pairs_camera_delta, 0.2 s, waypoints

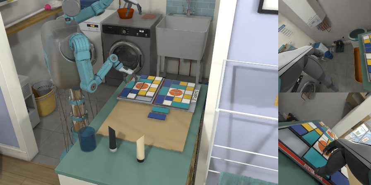R -65 -82 2099, 16 87 47, 94 1 -34, 61, tips 15 9 124, 21 85 125, 4 85 125. L -43 -603 2107, 1 85 52, -89 24 -38, 96, tips 15 12 123, 21 -106 124, 4 -106 125. Base. Camera 1084, -1 -85 -52

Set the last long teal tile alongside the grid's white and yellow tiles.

R: position x=+10 y=+3 z=-15 rotation rx=+0.4 ry=-5.0 rz=-2.5 grip=+2 thumb thumb_x=+0 thumb_y=-2 thumb_z=+0 index index_x=+0 index_y=+1 index_z=+0 middle middle_x=+0 middle_y=+0 middle_z=+0 | L: position x=+0 y=+0 z=+0
